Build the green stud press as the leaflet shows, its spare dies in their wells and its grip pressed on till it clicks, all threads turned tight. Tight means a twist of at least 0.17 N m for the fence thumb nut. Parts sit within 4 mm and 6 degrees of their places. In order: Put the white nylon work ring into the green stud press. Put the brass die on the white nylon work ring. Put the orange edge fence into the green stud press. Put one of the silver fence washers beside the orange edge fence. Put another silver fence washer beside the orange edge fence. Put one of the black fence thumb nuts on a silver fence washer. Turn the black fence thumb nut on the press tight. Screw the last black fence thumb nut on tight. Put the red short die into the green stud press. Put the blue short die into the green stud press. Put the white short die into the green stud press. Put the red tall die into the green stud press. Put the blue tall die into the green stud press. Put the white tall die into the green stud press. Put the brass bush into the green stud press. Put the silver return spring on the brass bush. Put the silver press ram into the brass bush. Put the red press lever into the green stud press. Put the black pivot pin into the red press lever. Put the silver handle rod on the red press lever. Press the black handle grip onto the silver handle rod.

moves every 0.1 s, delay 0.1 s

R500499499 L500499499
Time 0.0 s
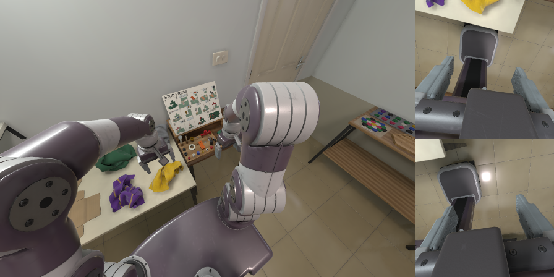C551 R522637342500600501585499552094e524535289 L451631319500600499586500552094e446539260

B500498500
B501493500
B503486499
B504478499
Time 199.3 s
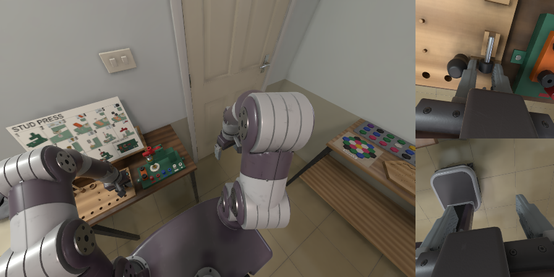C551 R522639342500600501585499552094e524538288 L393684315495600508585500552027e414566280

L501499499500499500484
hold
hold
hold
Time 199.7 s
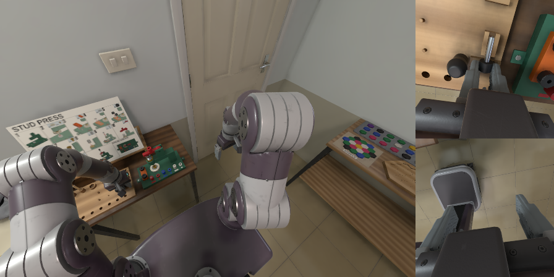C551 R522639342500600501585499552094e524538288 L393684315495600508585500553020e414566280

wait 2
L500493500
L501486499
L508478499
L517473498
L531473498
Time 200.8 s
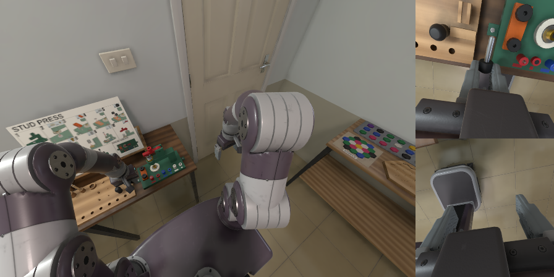C551 R522639342500600501585499552094e524538288 L410668315494599508585501553020e428554274

L549476512
L546476521
L543476527
L539477531
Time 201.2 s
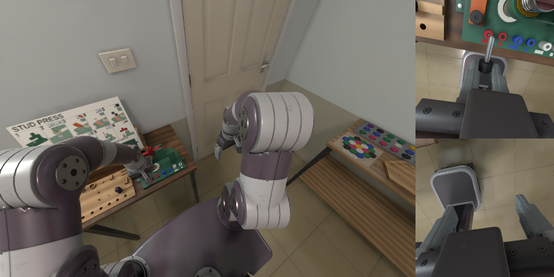C551 R522639342500600501585499552094e524538288 L432657322494599508585501553020e441548271

L534479532
L524487529
L514495523
L506500513
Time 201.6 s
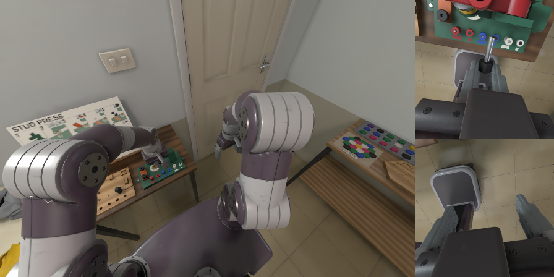C551 R522639342500600501585499552094e524538288 L444651334494600508585501553020e445551276

hold
hold
hold
L499499500
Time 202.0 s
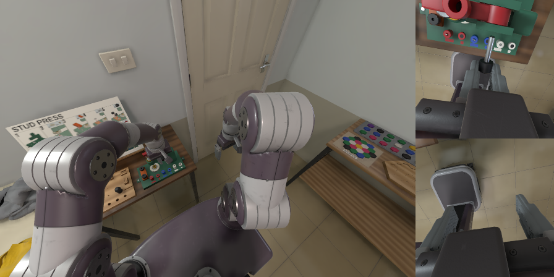C551 R522639342500600501585499552094e524538288 L445651336495600508585500553020e446551277

L499499502
L498500504500499499500
L497500504
L497499504501500500500
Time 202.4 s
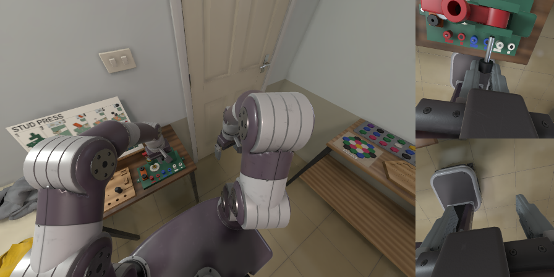C551 R522639342500600501585499552094e524538288 L444651338495600508584500554020e445552278

L497499503
L496499505
L496499506
L499500500500500500500
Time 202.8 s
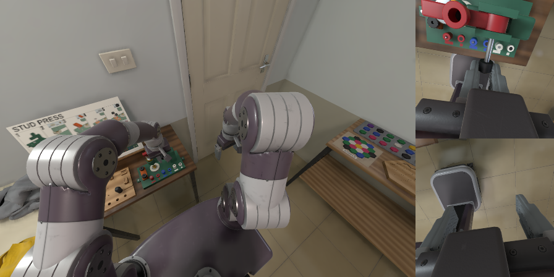C551 R522639343500600501585499552094e524538289 L443651339495600508585500553020e444552280

L501501496500500500500
hold
hold
L500499499
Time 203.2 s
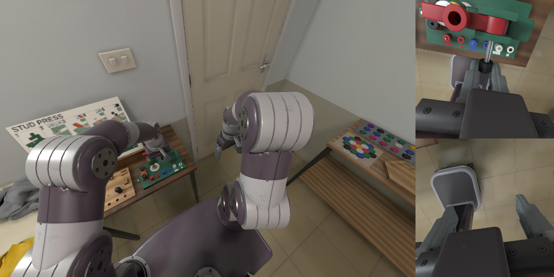C551 R522639342500600501585499552094e524538288 L444651338495600508585500553020e445552278

hold
hold
L499498499500501500500
hold
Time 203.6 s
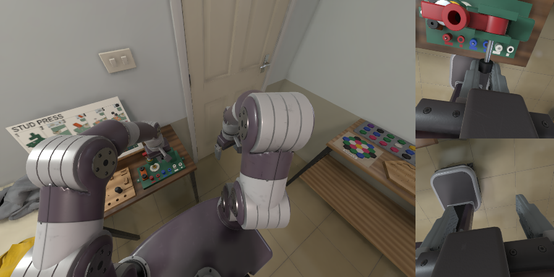C551 R522639342500600501585499552094e524538288 L444651338495600508585500553020e445552278

L499498500
hold
hold
L500499499500500500500
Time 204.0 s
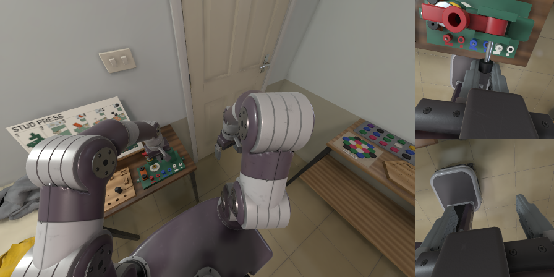C551 R522639342500600501585499552094e524538288 L443651339495600508585500553020e445552278

hold
L500500499
L499500498
L499499498
hold
L500499499
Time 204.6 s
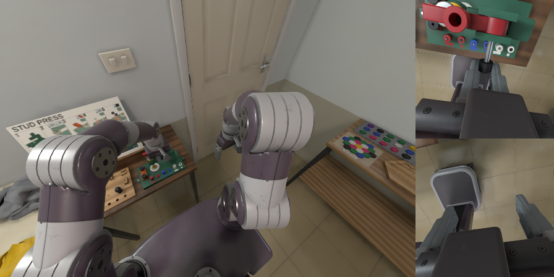C551 R522639342500600501585499552094e524538288 L443651338495600508585500553020e445552278

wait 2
L499499500
L498499502
L498499503
L498499503
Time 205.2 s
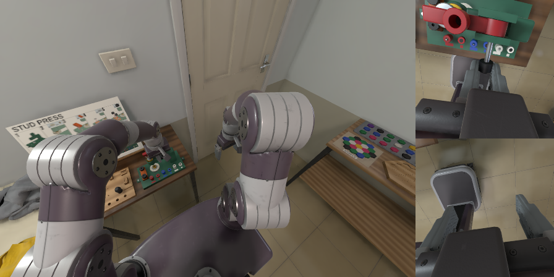C551 R522639342500600501585499552094e524538288 L443651339495600508585500553020e445553279

L497499503
L497499503
L497499503
L498499503
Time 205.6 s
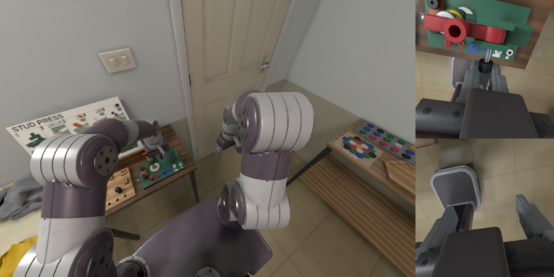C551 R522639342500600501585499552094e524538288 L442651341495600508585500553020e444553280

L498499504
L497499504
L497499503
L497499503
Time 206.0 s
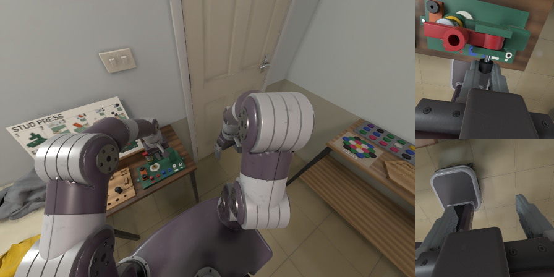C551 R522639342500600501585499552094e524538288 L441651343495600508585500553020e444554281

L497499503
L497499503
L497499503
L497499503
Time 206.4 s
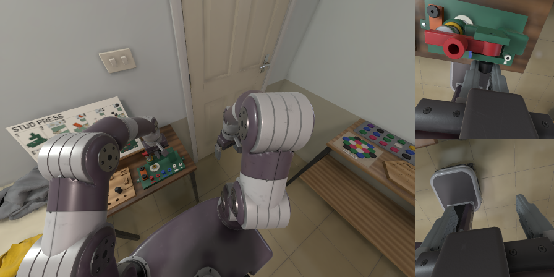C551 R522639342500600501585499552094e524538288 L440651345495600508585500553020e443555283

L498499502
hold
hold
hold
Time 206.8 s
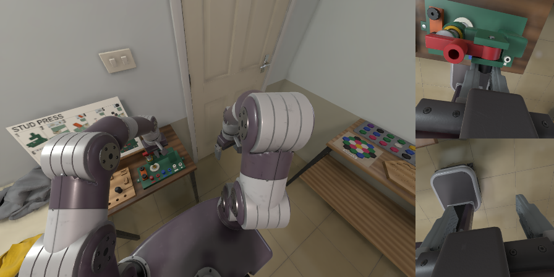C551 R522639342500600501585499552094e524538288 L439651345495600507585500553020e443556283

L499499500500500500510
L499499500500500500507
hold
L500500499
L502497497
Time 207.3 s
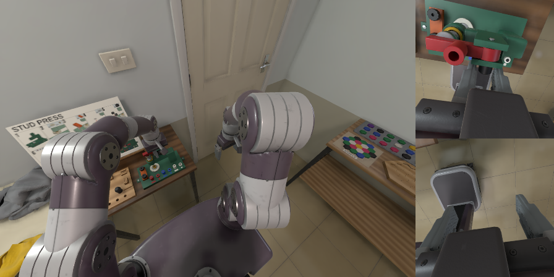C551 R522639342500600501585499552094e524538288 L439651346495600507585500553027e443556283

L503492494
L501483492
L496473491501500500500
L483473488502499501500
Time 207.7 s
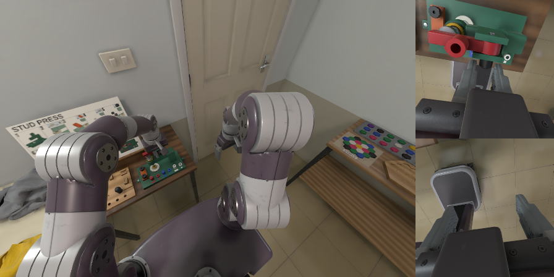C551 R522639342500600500585499552094e524538288 L439646344495600507585500553027e443552279

L466486480502497502500
L454499473502496502500
L450507471503496502500
L450510471503496503497
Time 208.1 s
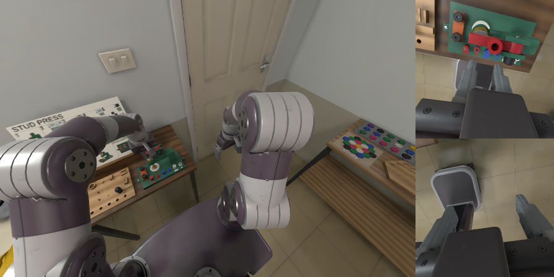C551 R522639342500600500585500552094e524538288 L425642335493599511583500556027e437547270

L450511472502496503500
L449511474502496504500
L448511476503496504500
L446511478503496503500
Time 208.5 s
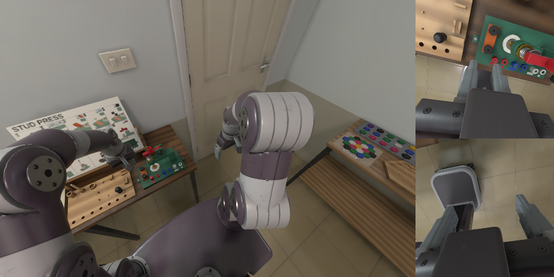C551 R522639342500600501585500552094e524538288 L405646325489598514580500560024e429546265

L445510480503495503500
L444510483503495504497
L444511486503496504500
L444511489502496503500
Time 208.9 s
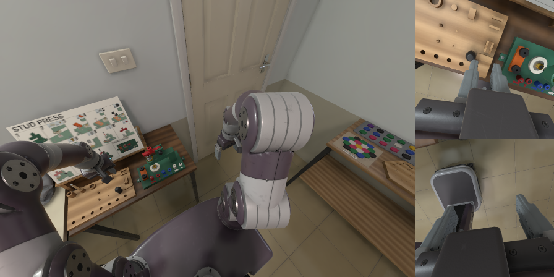C551 R522639342500600501585500552094e524538288 L382651317485597518576500565021e419549264

L443510491502496503500
L442510493503496503500
L442510494503496504500
L443510494503496504497
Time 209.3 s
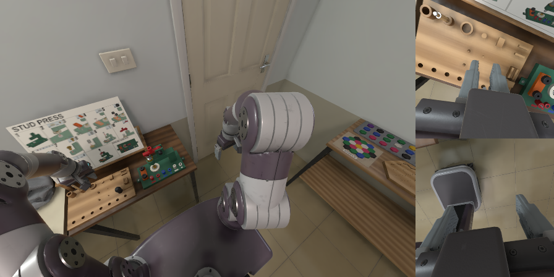C551 R522639342500600501585499552094e524538288 L359655314481596521572500569021e406556265

L445509494503497503500
L453511495502497503500
L466514496
L481513498501498502500
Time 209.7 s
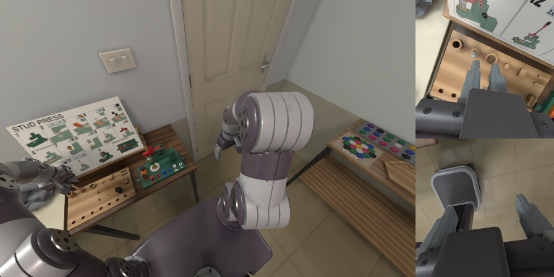C551 R522639342500600501585499552094e525538288 L339660312477595522569500572018e396565266

L492506499
hold
hold
hold
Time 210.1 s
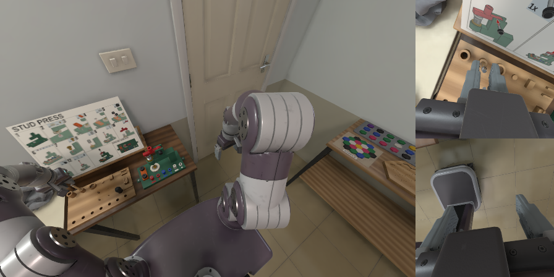C551 R522639342500600501585499552094e524538288 L335663311476594523568500573018e394566266

hold
hold
L501499500
hold
L501499500
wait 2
L501507500
